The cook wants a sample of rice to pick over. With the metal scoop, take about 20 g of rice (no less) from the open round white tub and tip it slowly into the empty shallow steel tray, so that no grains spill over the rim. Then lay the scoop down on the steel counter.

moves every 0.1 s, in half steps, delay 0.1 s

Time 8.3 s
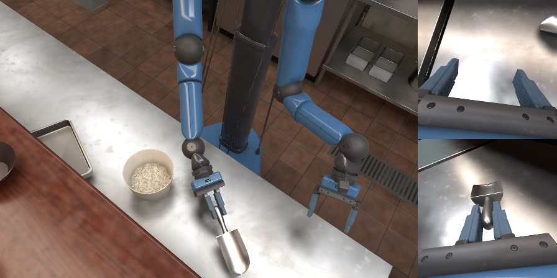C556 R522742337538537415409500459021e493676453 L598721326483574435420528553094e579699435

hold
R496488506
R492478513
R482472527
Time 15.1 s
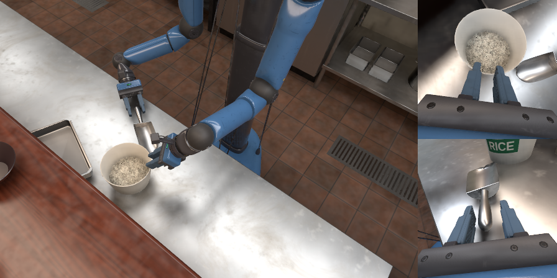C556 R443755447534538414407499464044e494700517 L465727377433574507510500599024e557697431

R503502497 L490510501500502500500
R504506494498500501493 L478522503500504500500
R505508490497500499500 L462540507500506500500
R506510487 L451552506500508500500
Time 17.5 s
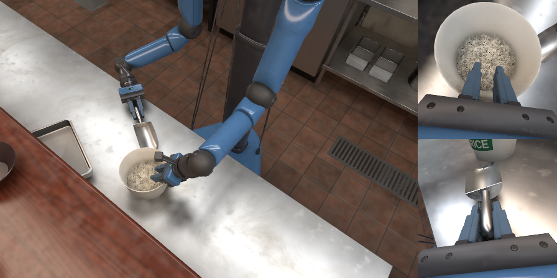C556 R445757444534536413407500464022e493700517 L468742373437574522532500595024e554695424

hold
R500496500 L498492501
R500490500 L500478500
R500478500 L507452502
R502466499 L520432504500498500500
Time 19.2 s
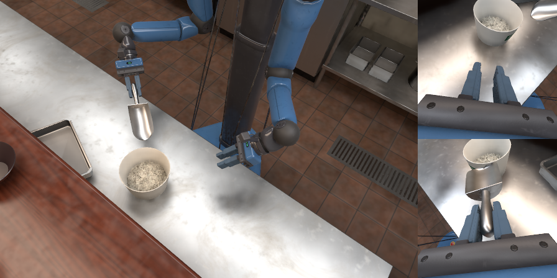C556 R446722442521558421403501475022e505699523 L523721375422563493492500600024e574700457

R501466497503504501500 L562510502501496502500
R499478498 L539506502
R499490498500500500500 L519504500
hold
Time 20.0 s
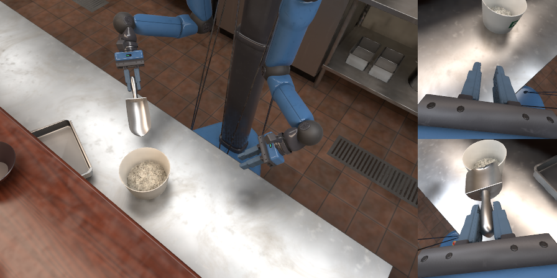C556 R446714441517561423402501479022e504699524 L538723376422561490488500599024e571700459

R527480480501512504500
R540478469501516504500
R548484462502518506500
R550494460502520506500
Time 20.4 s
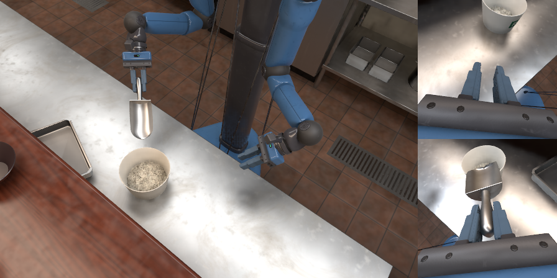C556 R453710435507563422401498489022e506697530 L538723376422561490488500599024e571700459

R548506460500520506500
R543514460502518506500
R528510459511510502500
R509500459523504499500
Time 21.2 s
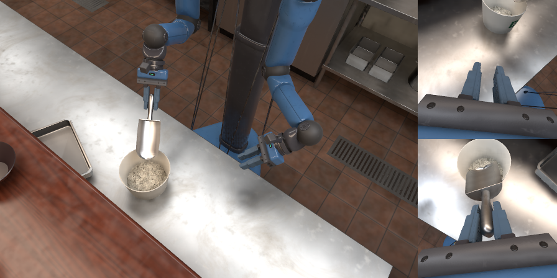C556 R463712417493580440400494503022e491700523 L538723376422561490488500599024e571700460

R499504460531500498500
R498506458529500499500
R498512456529500499500
R498518456529500499500
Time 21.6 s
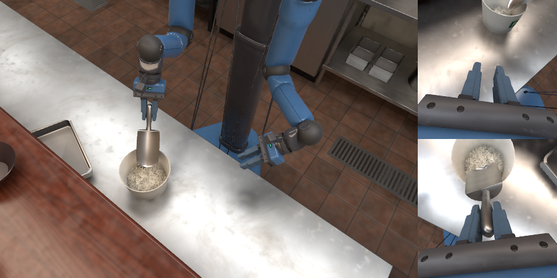C556 R462713408494592461400495502022e484699500 L538723376422561490488500599024e571700460

R497524459527500497500
R498530463521500499500
R500532475506500500500
R499530485492500501500
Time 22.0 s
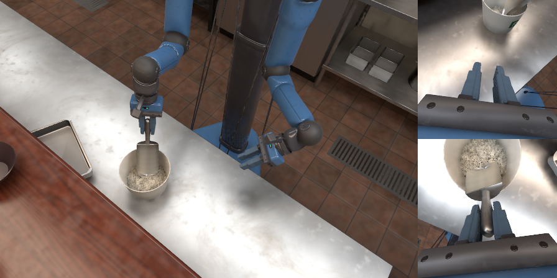C556 R462719399495598479400496501022e481695484 L538723376422561490488500599024e571700459

R499528496479500501500
R501528502471500501500
R501530502469500502500
R499530498469498502500
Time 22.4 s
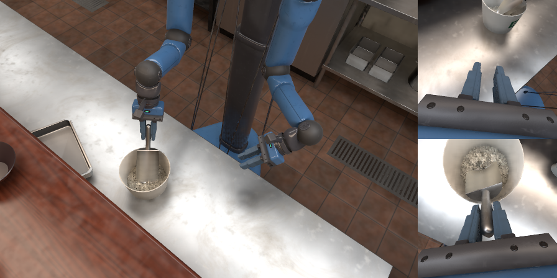C556 R462726398495593463400495502022e482697491 L538723376422561490488500599024e571700459

R500532494469498502500
R499532492471500501500
R499526485477500501500
R499516484481500500500
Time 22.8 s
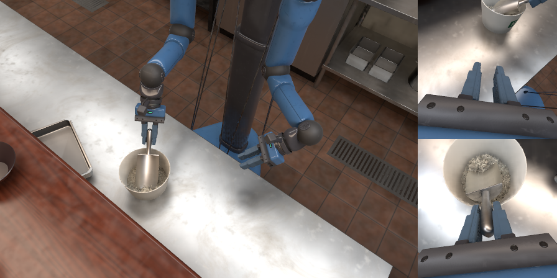C556 R462733397494582444400494502022e485700505 L538723376422561490488500599024e571700459

R499506492477500501500
R502498506471500501500
R503494514469500502500
R501494516469500502500
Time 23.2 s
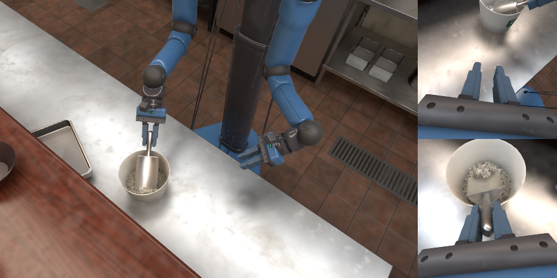C556 R462734397493571430400494503022e487700513 L538723376422561490488500599024e571700459

R501496516469500502500
R501498516471500501500
R500500513477500500500
R501500508483500499500
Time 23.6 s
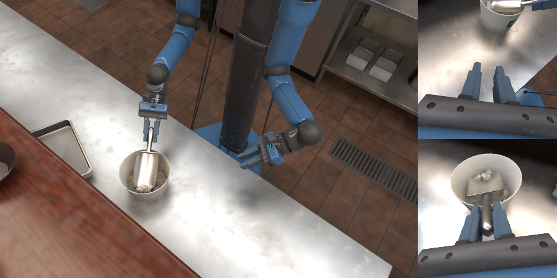C556 R462733400492553416400493505021e491700524 L538723376422561490488500599024e571700459

R501498504492500501500
R501498502
hold
hold
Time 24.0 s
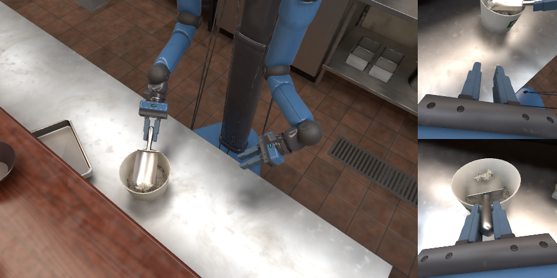C556 R462733400492548413400493506021e492700527 L538723376422561490488500599024e571700459

hold
R500498500498500501500
R500498500494500500500
R500496500489500499500
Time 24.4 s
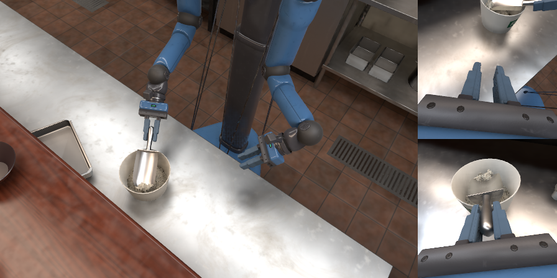C556 R462733400492548412400493506021e492700527 L538723376422561490488500599024e571700459

R501494502487500500500
R503494501485500501500
R501496502483500499500
R501498502483500499500
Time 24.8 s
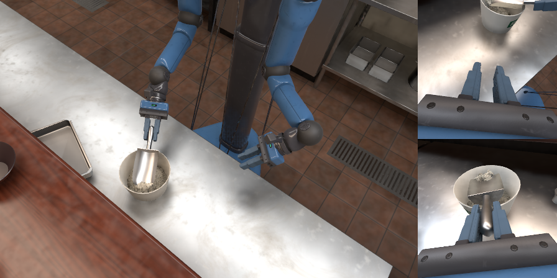C556 R462732400492539408400494506021e493699529 L538723376422561490488500599024e571700459

R499498503483500499500
R501498504483500499500
R500498506483500499500
R502498506483500499500
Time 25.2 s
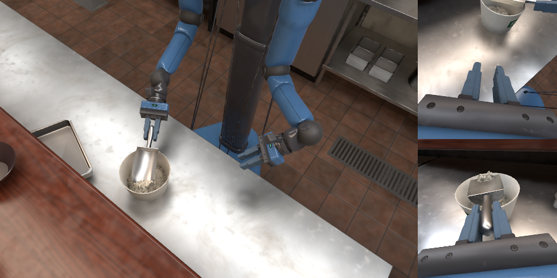C556 R462732401492527404400496507021e494699531 L538723376422561490488500599024e571700459

R500496506483500499500
R501494508485500499500
R501492508487500498500
R500492506489500499500
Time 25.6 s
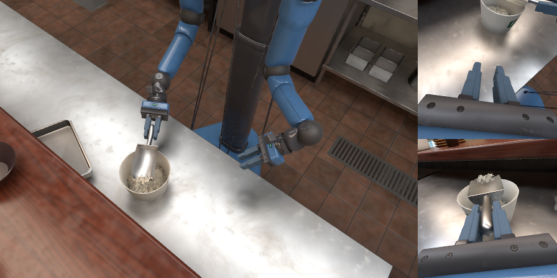C556 R462731403492516402400497508021e494699532 L538723376422561490488500599024e571700459

R498496505492500501500
hold
R500496500
hold
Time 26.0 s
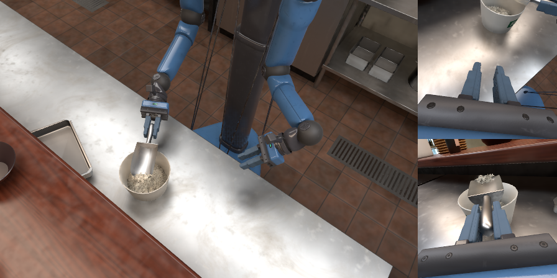C556 R462731404492511401400498508021e495699532 L538723376422561490488500599024e571700459

hold
hold
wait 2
R503496501
hold
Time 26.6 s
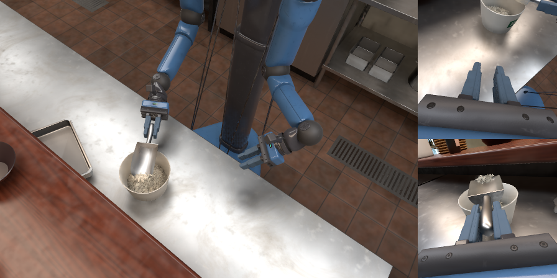C556 R462731404492511401400497508021e495699532 L538723376422561490488500599024e571700459

R500498500
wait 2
R494498502
R485496505497502499500
R472494510494504500500
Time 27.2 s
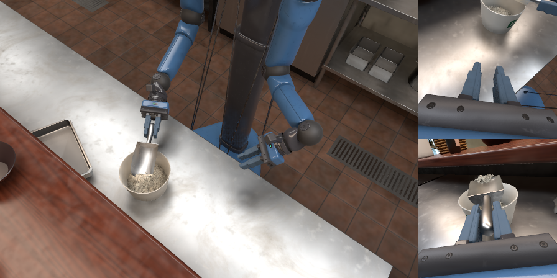C556 R462731404492511401400497508021e495699532 L538723376422561490488500599024e571700459

R460492514492508501500
R449492517491512499500
R439492521491514499500
R433490521492514501500
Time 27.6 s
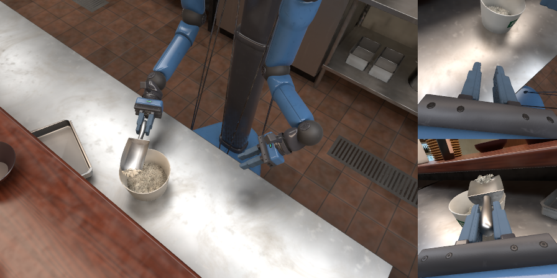C556 R453729407486506401401498514021e496699531 L538723376422561490488500599024e571700459

R431488519494514500500
R432490519497514499500
R432494519500514500500
R432494519502514499500
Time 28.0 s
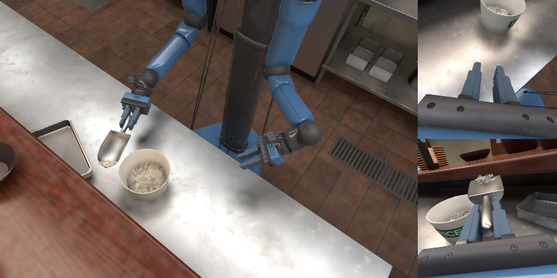C556 R439728411476502403403500524021e498699528 L538723376422561490488500599024e571700459

R433496521503512497500
R432498519503514497500
R432504519503514497500
R432510519505514496500
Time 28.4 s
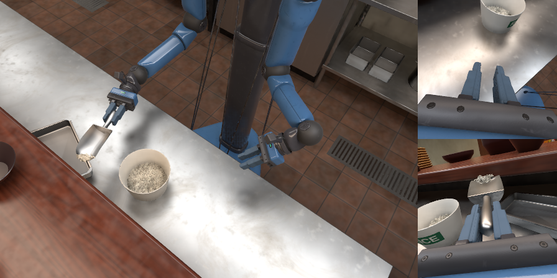C556 R424727415467505406406500533021e497700524 L538723376422561490488500599024e571700459

R434514518507514496500
R440524516507514496500
R446534514505514496500
R459538510504512499500
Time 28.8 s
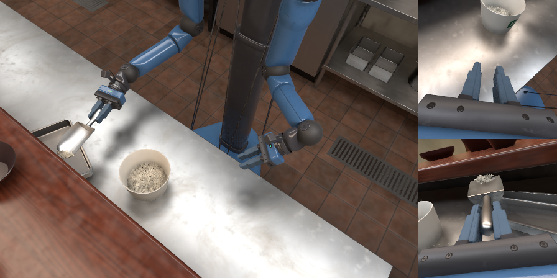C556 R409731419458511410410502543021e494700520 L538723376422561490488500599024e571700459

R473536507502508499500
R487526505
R494514502500502500500
R498508501
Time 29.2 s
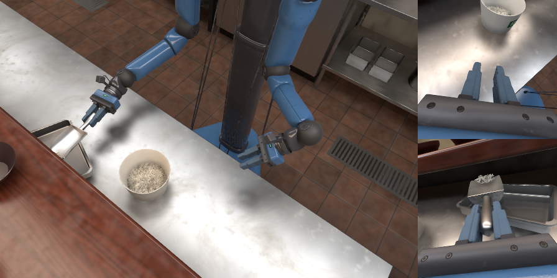C556 R403738421453513413412502548021e490700516 L538723376422561490488500599024e571700459

hold
hold
hold
R501500502504500501500
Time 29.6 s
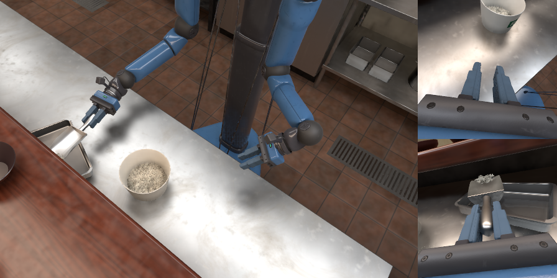C556 R402740421452513413413502549021e489700516 L538723376422561490488500599024e571700459

R501500502511500501500
R502496499518500502500
R502492499522500503500
R501488497525498506500
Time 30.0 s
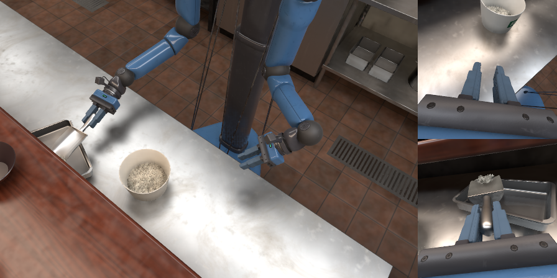C556 R403740421452522415413496549021e490700517 L538723376422561490488500599024e571700459

R499486498527498510500
R497484497527498512500
R498484494528496514500
R498484494529494517500
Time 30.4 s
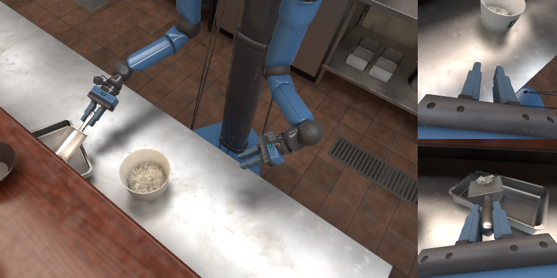C556 R402737420451536420413480544021e491700518 L538723376422561490488500599024e571700459

R499486496530492519500
R499488496528492520500
R497490497524492521500
R497492497522492522500
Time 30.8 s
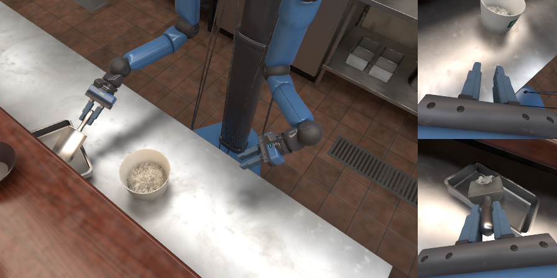C556 R402734419450546427415459533021e490700517 L538723376422561490488500599024e571700459

R497492499520490521500
R496492501518490521500
R497494503516490522500
R497494503515490520500
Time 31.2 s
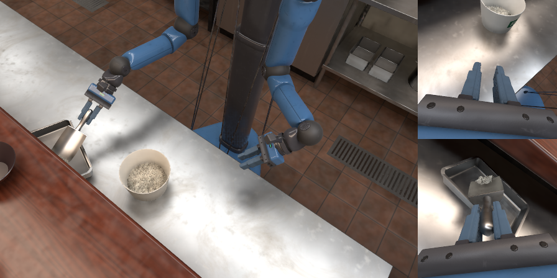C556 R401733419447549431421442519021e489700516 L538723376422561490488500599024e571700459

R495494504515490518500
R496496506513492519500
R496498506511492520500
R496498506511492520500
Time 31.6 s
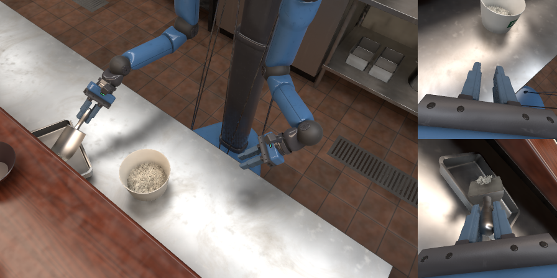C556 R400732420445548432430429507021e489700516 L538723376422561490488500599024e571700459

R496498508510492518500
R496500508510492518500
R496500508508492518500
R496500508508492518500
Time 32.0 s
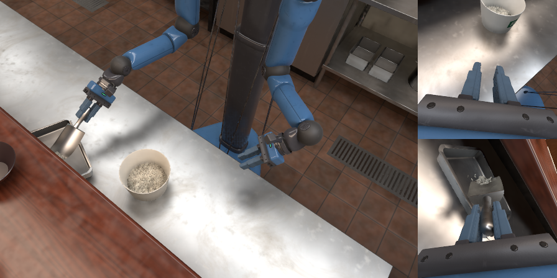C556 R399732421443546433440420496021e490700517 L538723376422561490488500599024e571700459

R494498508509492520500
R494498508510492518500
R496498508510492518500
R496500508508492518500
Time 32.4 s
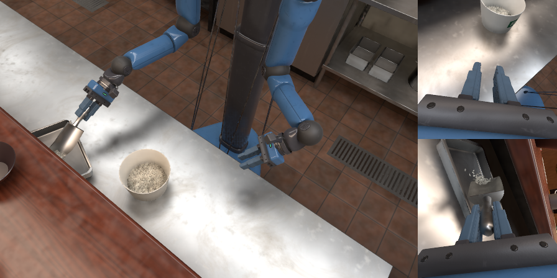C556 R398732423441544432452413486021e491700518 L538723376422561490488500599024e571700459

R496500508508492518500
R494500508508492518500
R496500508508492518500
R496500508510492518500
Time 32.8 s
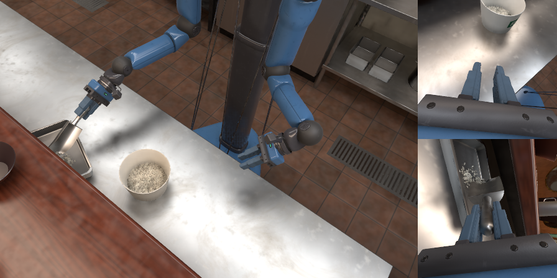C556 R397733425439540431466409478021e492700518 L538723376422561490488500599024e571700459

R496500508510492518500
R496500508508492516500
R496500508508494516500
R496500506508494518500
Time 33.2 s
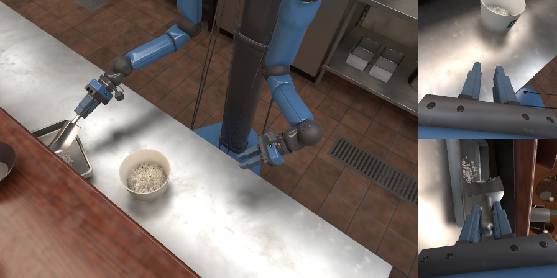C556 R396733426439537430479407469021e492700519 L538723376422561490488500599024e571700459

R496500506508492518500
R496500506510492518500
R496500506511492520500
R496500506511490520500
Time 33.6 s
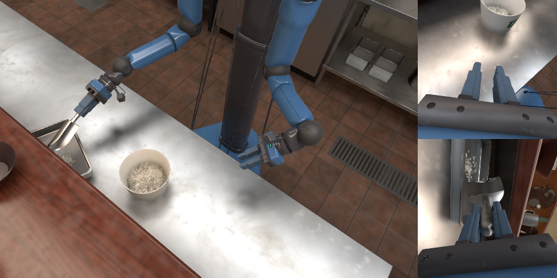C556 R395733428438534430494408461021e493700519 L538723376422561490488500599024e571700459

R498500505511490520500
R498500505510490522500
R498500505510490524500
R497500503512490523500
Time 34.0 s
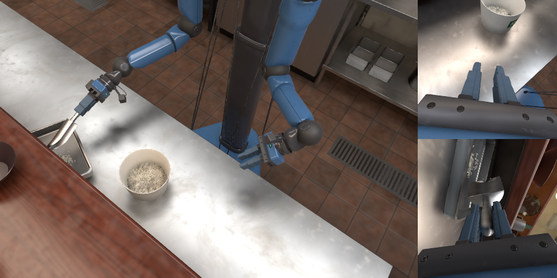C556 R394734429438530427511412454021e493700519 L538723376422561490488500599024e571700459

R499502503515490525500
R501502502513490525500
R500500500512490523500
R500500500511490520500
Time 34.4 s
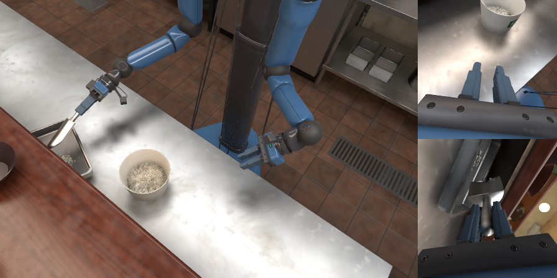C556 R394734429439526425530420448021e493700519 L538723376422561490488500599024e571700459

R500500500507494514500
R500500500503496508500
R500498500501498504500
R500498500
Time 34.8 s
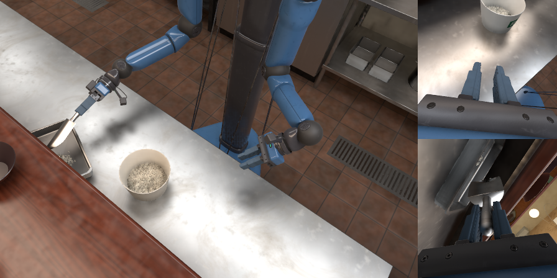C556 R394734429440524424539426445021e493700518 L538723376422561490488500599024e571700459

hold
hold
hold
hold
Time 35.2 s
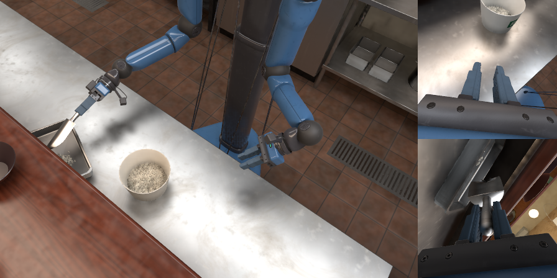C556 R394734429440524424540426445021e493700518 L538723376422561490488500599024e571700459

hold
R502490499496502493500
R502482499491506486500
R502474499484512478500
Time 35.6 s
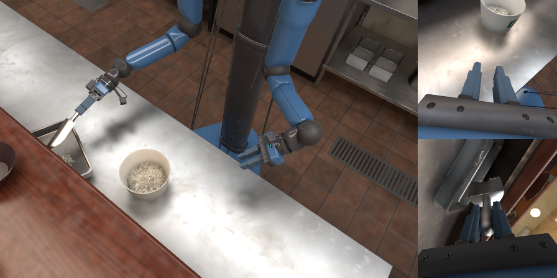C556 R394733429440525424536424446021e493700518 L538723376422561490488500599024e571700459

R501466497479516469500
R503464497476516462500
R501464497473518458500
R501466497471520457500
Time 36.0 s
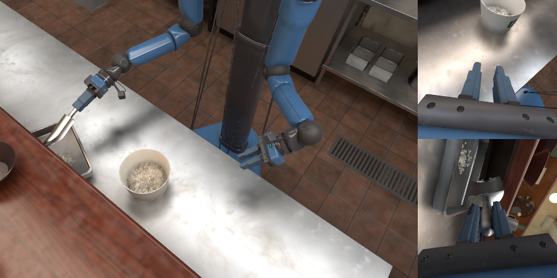C556 R394727429438529427510411456021e494700519 L538723376422561490488500599024e571700459

R503466497470520455500
R506468498471518453500
R509468497471514451500
R515472495471508451500
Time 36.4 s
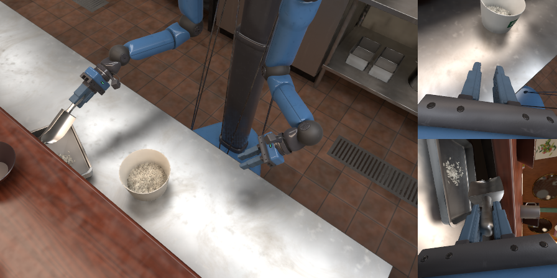C556 R395720428439536429472407477021e494700520 L538723376422561490488500599024e571700459

R521474493472498450500
R525478492477486451500
R526480489481476451500
R528484488488468453500
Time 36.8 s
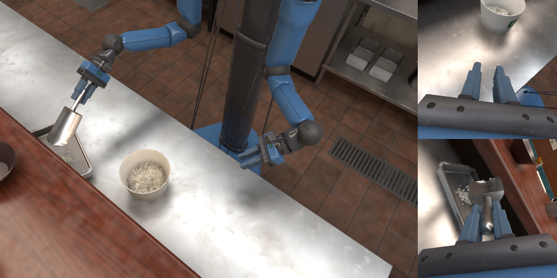C556 R400714427458542420439421491021e492700518 L538723376422561490488500599024e571700459

R529486486493462456500
R532488483497460459500
R533490480501458460500
R533490478506456462500
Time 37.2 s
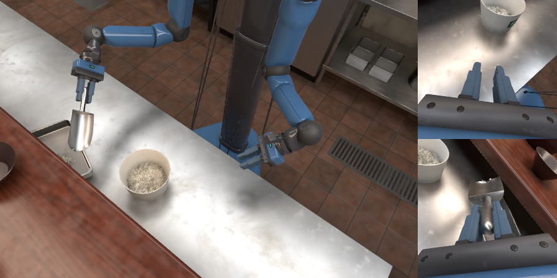C556 R407712423497546411421444474021e481700511 L538723376422561490488500599024e571700459

R534492476509456463500
R539494472515458463500
R542496469519458464500
R544496468521466463500
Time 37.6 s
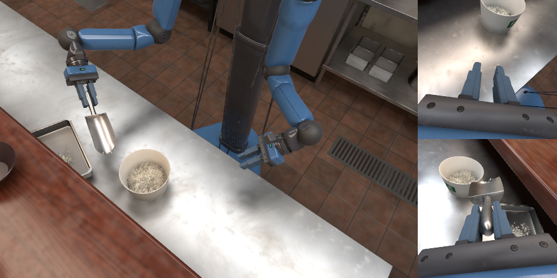C556 R415710418539549422423471444021e464696502 L538723376422561490488500599024e571700459

R545498470526480464500
R540502476523490473500
R531504485512496485500
R521504493
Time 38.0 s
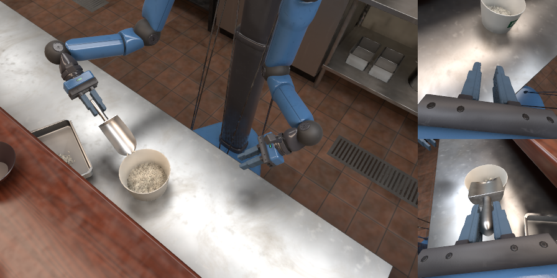C556 R424710411561549437428499430021e454691493 L538723376422561490488500599024e571700459

hold
hold
hold
hold
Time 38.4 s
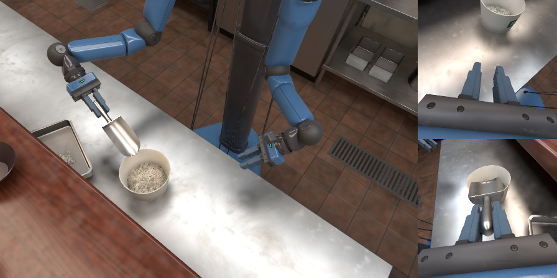C556 R426711411561548437428500430021e455692493 L538723376422561490488500599024e571700459

hold
R504496499503500501500
R509494495508500506500
R516492486513500513500
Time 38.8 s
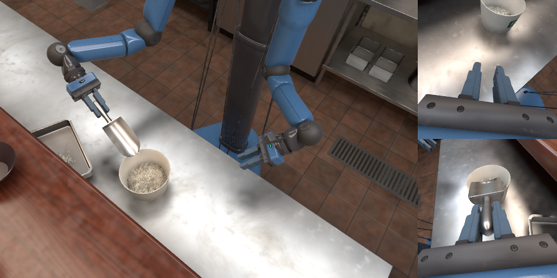C556 R426710411560550438428500430021e456692493 L538723376422561490488500599024e571700459

R523490480518500517500
R528492478521500518500
R531494474522500520500
R531498473522500520500
